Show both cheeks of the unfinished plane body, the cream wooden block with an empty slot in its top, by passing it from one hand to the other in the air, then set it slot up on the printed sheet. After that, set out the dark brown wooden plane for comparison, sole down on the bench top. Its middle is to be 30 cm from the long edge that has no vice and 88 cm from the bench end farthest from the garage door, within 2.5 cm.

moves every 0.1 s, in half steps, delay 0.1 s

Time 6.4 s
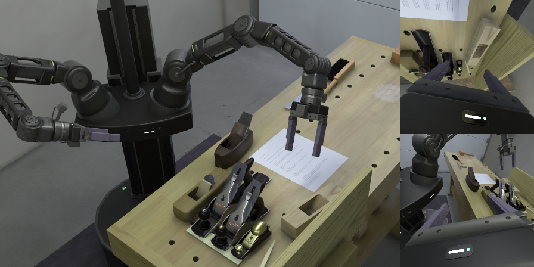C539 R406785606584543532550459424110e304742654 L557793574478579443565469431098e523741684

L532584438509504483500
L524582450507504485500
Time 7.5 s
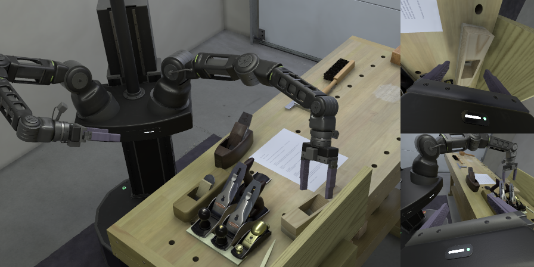C539 R406785606584543532550459424110e304742654 L565818557487586450558466426098e522764658

hold
L498500504
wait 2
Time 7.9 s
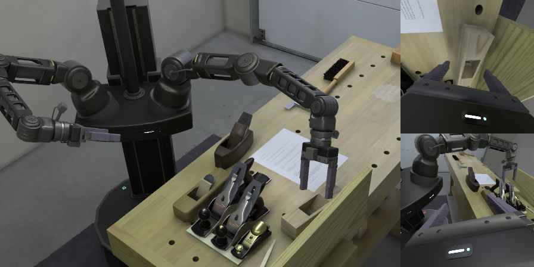C539 R406785606584543532550459424110e304742654 L565818558487586450558466426098e522764658

hold
L495518492
L493538480
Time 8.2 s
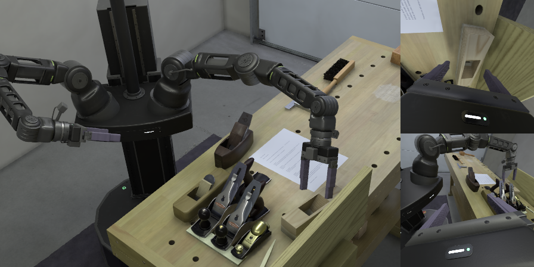C539 R406785606584543532550459424110e304742654 L565818557487586450558466426098e522765658

L492548473
L492546473500498500500
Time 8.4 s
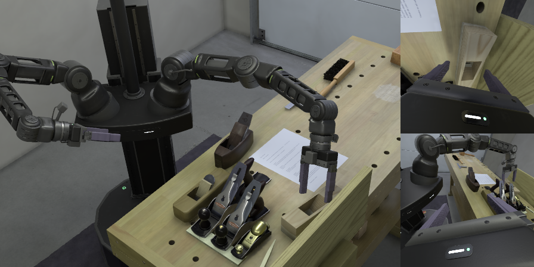C539 R406785606584543532550459424110e304742654 L564823555487586451558466426098e521769654

L491536483502494502500
L489526493504490504500
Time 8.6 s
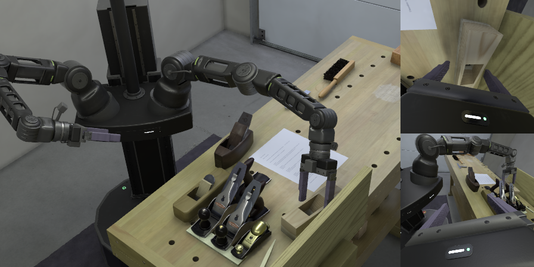C539 R406785606584543532550460424110e304742654 L563828552486586451559467426098e519772651

L490516499506488506500
L490510503506488506500
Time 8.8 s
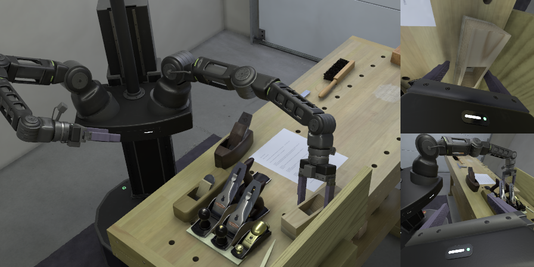C539 R406785606584543532550459424110e304742654 L562831551487587452562470428098e518772649

L490508505506490506500
L490510507507490508500
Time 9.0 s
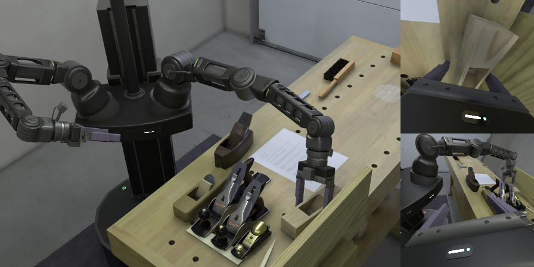C539 R406785606584543532550460424110e304742654 L561831551487588454566473430099e518772649

L488512507509488507500e493514490
L488512507509488507460e496516494
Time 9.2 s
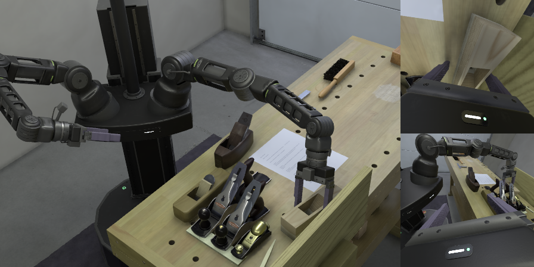C539 R406785606584543532550459424110e304742654 L561832551487588455570476432099e517773648

L488512507507490508460e496516494
L490512507506492506460e494514494
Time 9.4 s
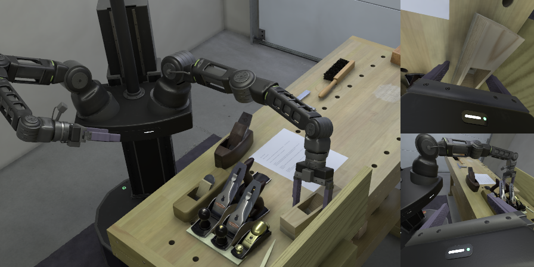C539 R406785606584543532550459424110e304742654 L560832551487589457573480435099e517775647

L490510507504496504460e498508496
L492508505500500502460
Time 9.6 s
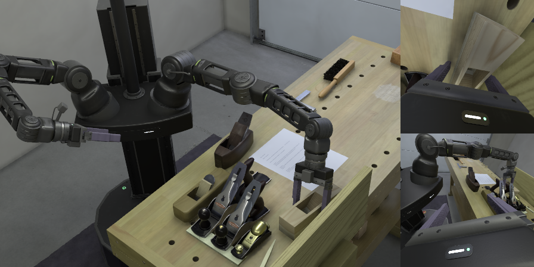C539 R406785606584543532550460424110e304742654 L560833552487590458575482437082e516776647

L494506504500500502460
L500508500500498500490
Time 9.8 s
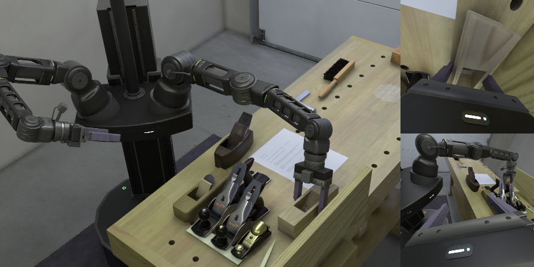C539 R406785606584543532550459424110e304742654 L559833552486590459575482436074e517775647

L504508496498498498490
L502508496498498498490
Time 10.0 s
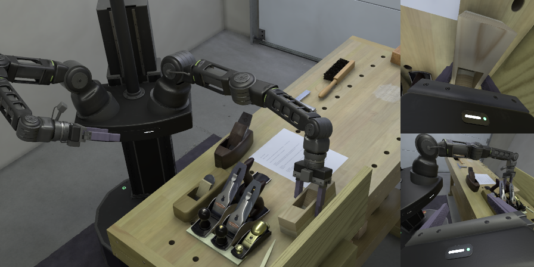C539 R406785606584543532550459424110e304742654 L558833553485590459575483436064e516776647

L502508496498498498490
hold
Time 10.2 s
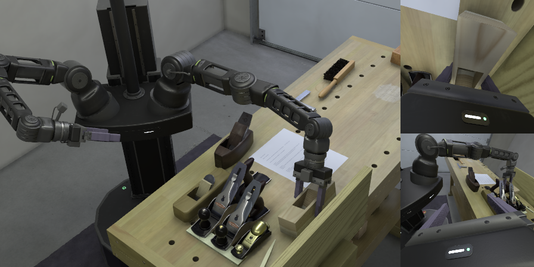C539 R406785606584543532550459424110e304742654 L559833553485590459575483436065e517776647

hold
R524498498500502500500 L506488502498496498500
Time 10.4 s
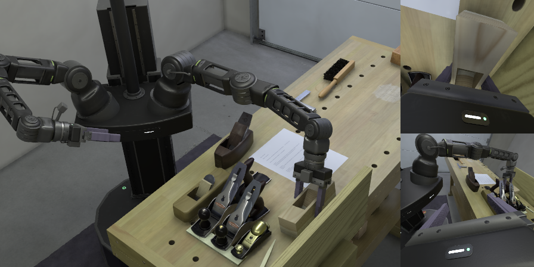C539 R406785606584543532550459424110e304742654 L558833553485590459575483436064e517776647

R552494492498504502480 L513468507496494496500
R575488489498506504500 L519438517492496497500
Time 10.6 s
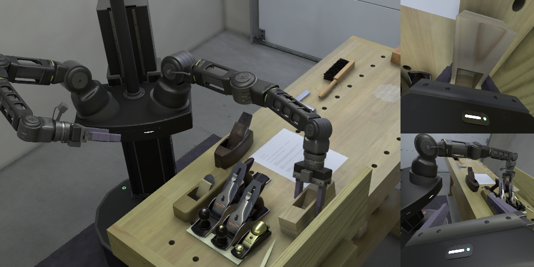C539 R410785605584543532550460423110e306741652 L559832553487590458576482437064e519774651

R593484485498508504500 L522412528490496497500
R603484483498510504500e549492458 L524400532488494495500
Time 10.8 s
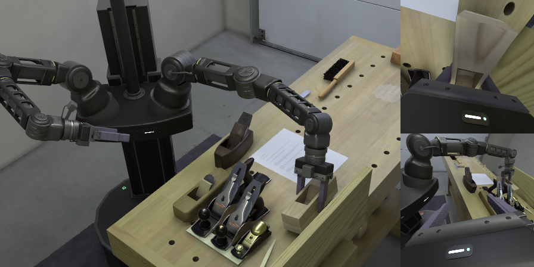C539 R419783603584545530549460422110e311740647 L562825555489589455577479439064e523769657

R605484480496510504500e555492458 L521394535488494495500
R603484481496510504500e561488459 L509394541490500495500
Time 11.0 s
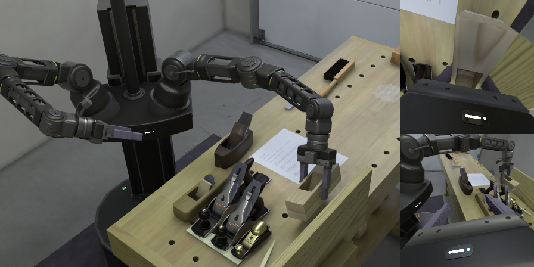C539 R428782601584546527547461421097e314740645 L564816557491587452577475442064e524766661

R605484480496512504500e568486463 L497396544489506493500
R605484480496512504500 L476406550491512491500
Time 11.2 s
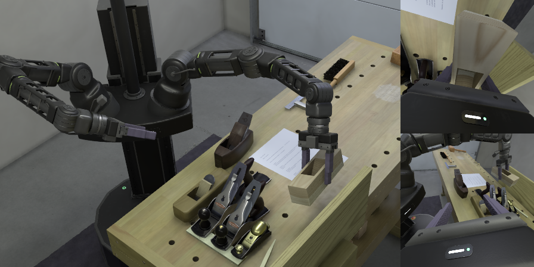C539 R443780598584549524545461420090e325738638 L566802563494585448577470443064e527757672

R605482480496510504500 L452418554493520490500
R605482480496510504500 L428438555497528490500
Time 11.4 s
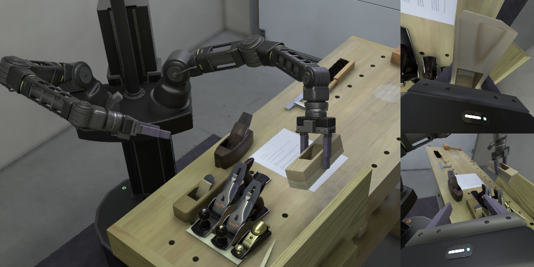C539 R452778596584550521543461419090e329737636 L564794567495584445574466441064e527754677

R605484480498512502500 L414458554499534490500
R605484480498512502500 L405478549501538492500
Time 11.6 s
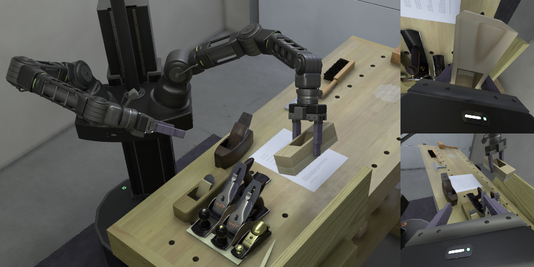C539 R467776594583552517541461417090e344736631 L554786574492583445563462433064e526746690

R605484480496510504500 L405492543504538494500
R605484480496510504500e604508491 L412498536506534494500
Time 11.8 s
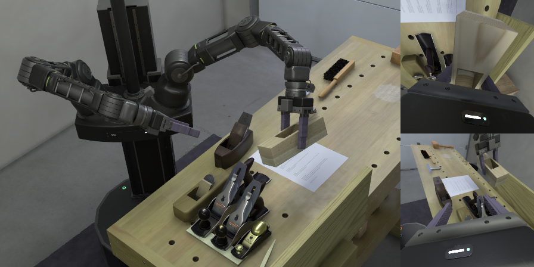C539 R476774592583553515539462416090e349736630 L546785578488584447555461426064e526745693

R603484481496512504500e604514496 L424498532504528494500e485474521
R591486481496510504500 L442500524502522496500e485476515
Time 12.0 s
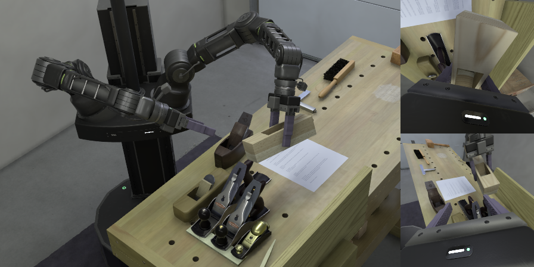C539 R491772589582556511537462415090e367737629 L535785583483586451541461418064e524741698

R577486486496508502500 L461498519502514498500
R557492490498508502500 L481498509502508500500
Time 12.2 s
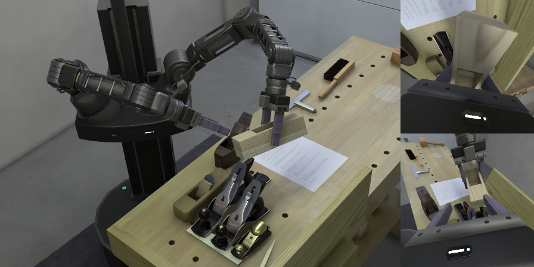C539 R500771587582557508535462415090e377740630 L529786585481586453534461415064e523740699

R538494493
R518498497
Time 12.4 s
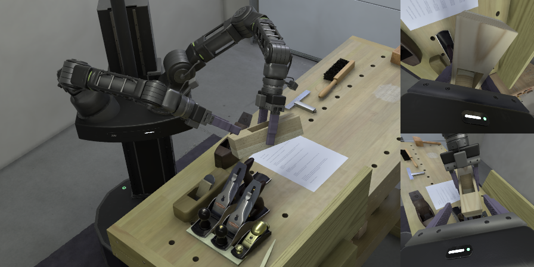C539 R505770586581558506534462414090e381741631 L528786586481587454533461414064e523740699

R504500500 L498496502
hold
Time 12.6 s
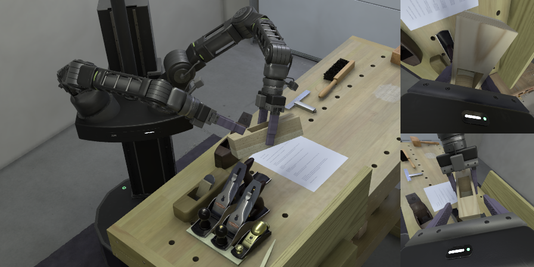C539 R508769585581558506533462414090e385742631 L528786586480587454532462413064e523740699

hold
hold
hold
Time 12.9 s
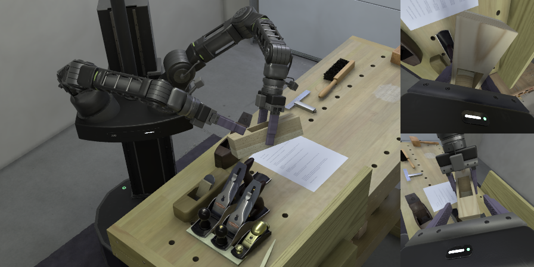C539 R508769585581558505533462414090e384742631 L528786586480587454532462413064e523740699

R496500504
R494500504
hold
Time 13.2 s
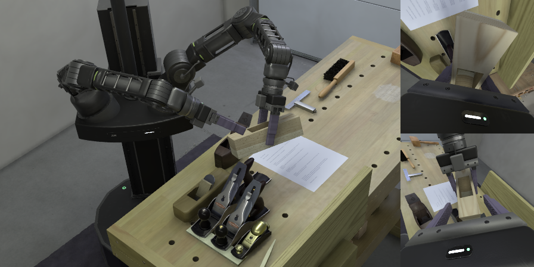C539 R508769585581558505533462414090e384742631 L528786586480587454532462413064e523740699

hold
hold
R512516501
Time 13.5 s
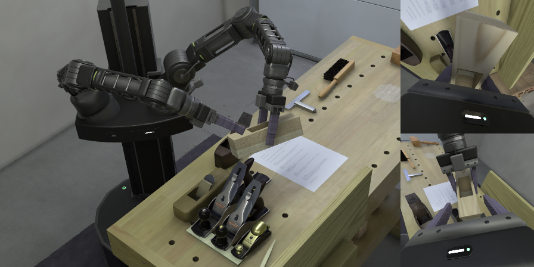C539 R508769585581558505533462414090e384741631 L528786586480587454532462413064e523740699

R530532500
R542542501500502500500
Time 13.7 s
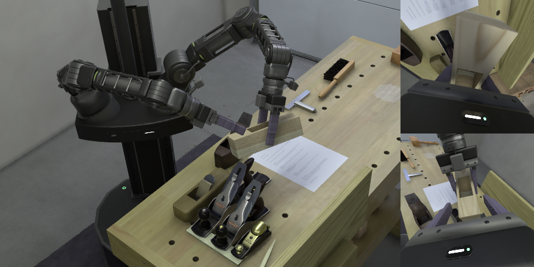C539 R510772585581558505533462414090e388744631 L528785586480587454532462413064e523740699

R544546499
R536540499
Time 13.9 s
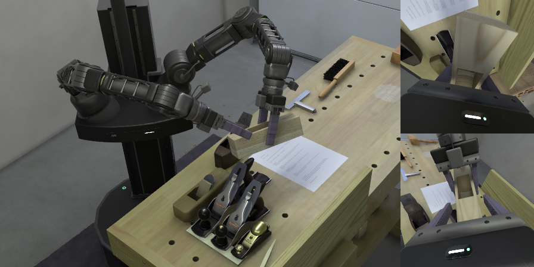C539 R514775585581558505533462414090e390746631 L528786586480587454532462413064e523740699

R528530500498500500460
R520522501498500500460
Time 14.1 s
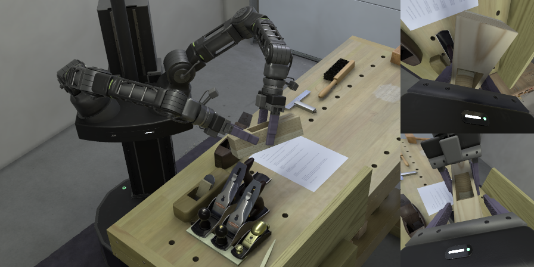C539 R519781584581558505532462413090e398752632 L528786586480587454532462413064e523740699

R514518503500502500460
hold
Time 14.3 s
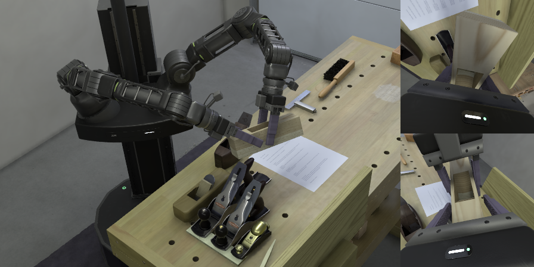C539 R522783584581558505533462414087e400754633 L528786586480587454532462413064e523740699

R498502502500500500460
R496500502498500500460
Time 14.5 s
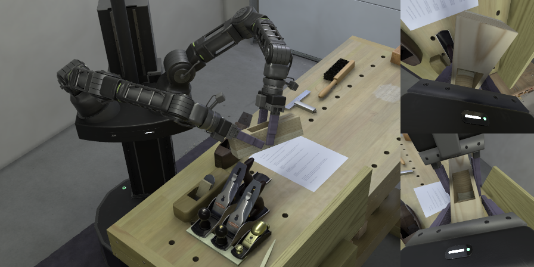C539 R522784584581558504532462413073e400754633 L528786586480587454532462413064e523740699

R498500502498500500460
R498500502500500500490
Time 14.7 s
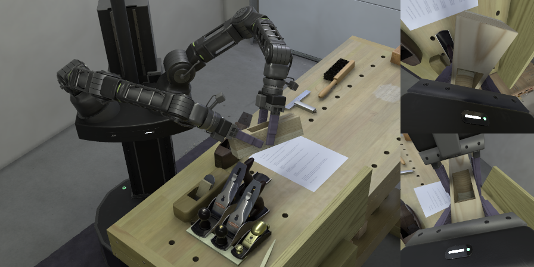C539 R522784584581559504532462413064e400754633 L528786586480586454532461414064e523740699

R498500502500500500490
R496500502500500500490
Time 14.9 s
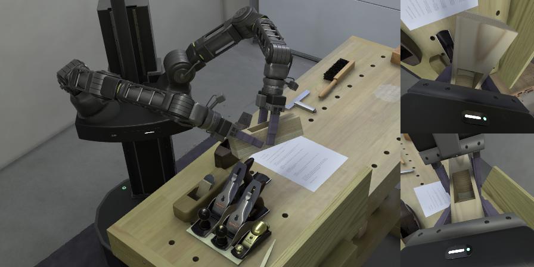C539 R522784584581559504533462413064e401755633 L528786586480586454533462414064e523740699

R496500502
hold
hold
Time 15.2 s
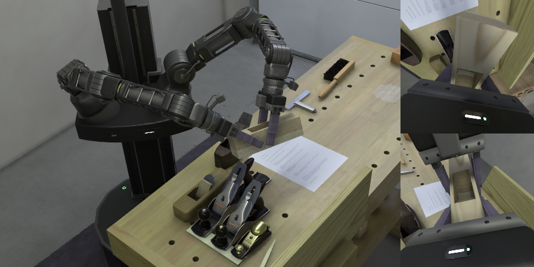C539 R522784584581559505533462413064e401755633 L528785586480587454533462414064e523740699

L496500504500500500534
hold
hold
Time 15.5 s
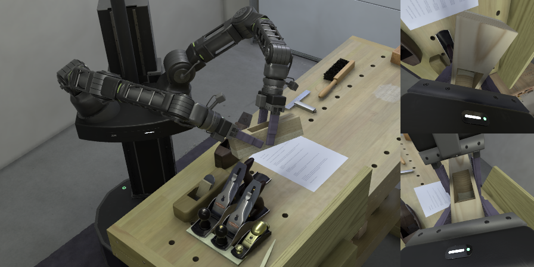C539 R522784584581559505533462413064e401755633 L528786586480586454533462414064e523740699

hold
hold
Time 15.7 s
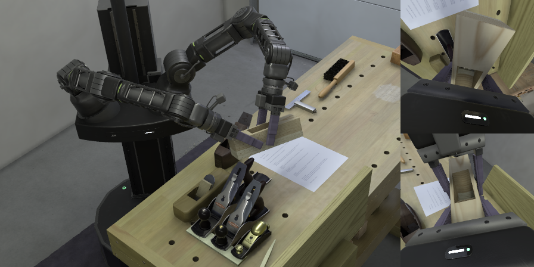C539 R522785584580560505533462413064e401755634 L528785586480586454533462414077e523740699

R498494502500500496500
hold
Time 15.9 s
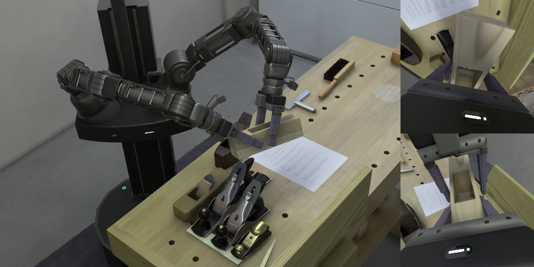C539 R522785584580560504533462414064e401755634 L528785586480587454533462414098e523740699

hold
L500490506
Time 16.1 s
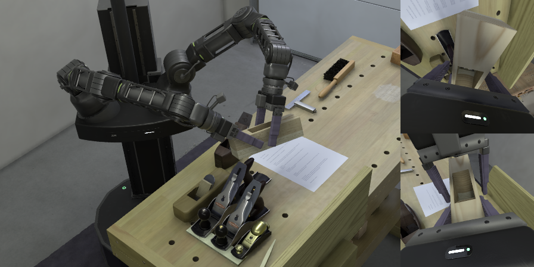C539 R522784584580559504533462414064e401755634 L528785586480587454533462414098e523740699

L503472516
R505496512502504498500 L510452531e477466518
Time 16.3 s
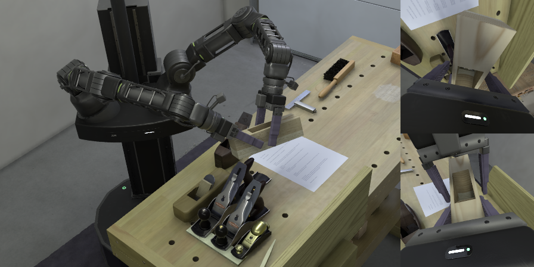C539 R522784584580559504533462414064e401755634 L528785586480587454533462414098e523740699

R520496529506508500500 L515436543500498498500e458444523
R540496549510514499500 L522440559502494496500e448438530
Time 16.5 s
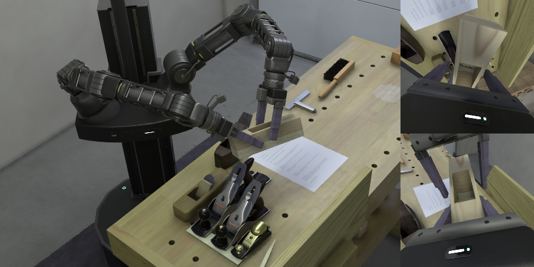C539 R524784586580560503531463412064e402753635 L530777590480587454533461414098e518733703

R555498564514520501500 L536466578505488492500e451452542
R564500576516524501500 L543490589509484489500e453464549
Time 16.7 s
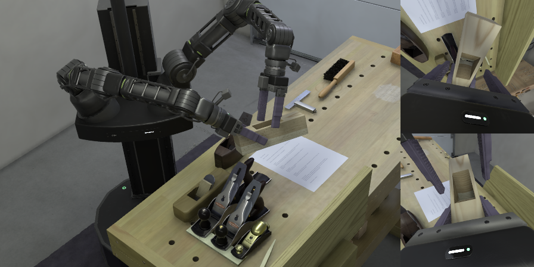C539 R528785590580560501527466410064e403752636 L532772595483587454534461414098e515729705

R568508579518524501500 L543504593511480487500e460476551
R566518577518526501500 L543510593513480487500e459480549
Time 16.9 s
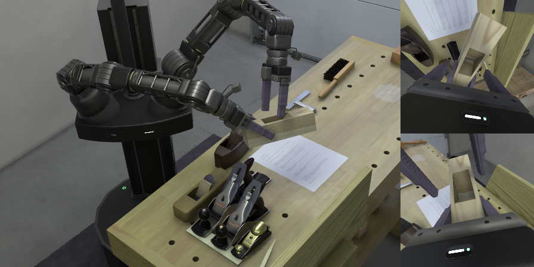C539 R537785600579562497517474405064e410750644 L539771607491590456539463416098e507724714

R563532574518526501500 L545516595513480487500e463488547
R559548566518526501500 L543522593511480487500e463488545
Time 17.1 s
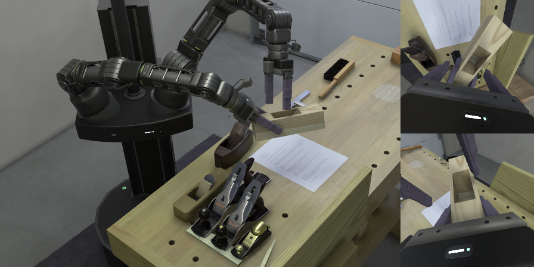C539 R543787606577563494509479403064e413751647 L543772615497591459543464417098e505723717

R550568557518524501500 L541526591511482489500e467494544
R539582545516522501500 L536528584511484489500
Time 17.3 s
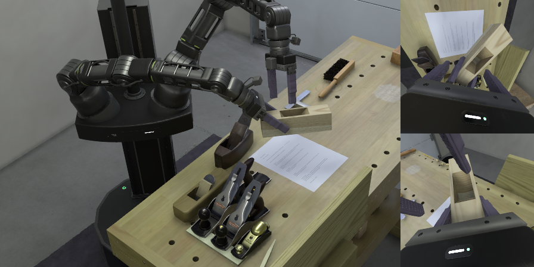C539 R551795615575565490497488401064e423758656 L549775628507593464548465420098e499722725

R528594532514520501500 L531526570509486491500
R518596521510516499500 L524522554508488493500
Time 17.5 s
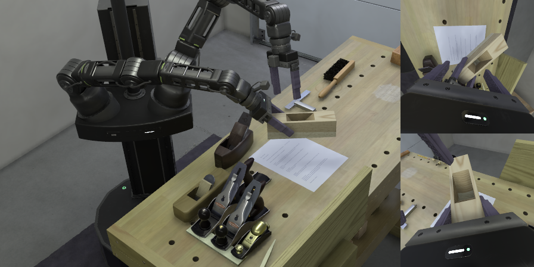C539 R554802619574567488491492401064e425761658 L552777635511594467551466421098e498722727

R507596510508512499500 L517518539506490494500
R500584504506510500500 L510510523
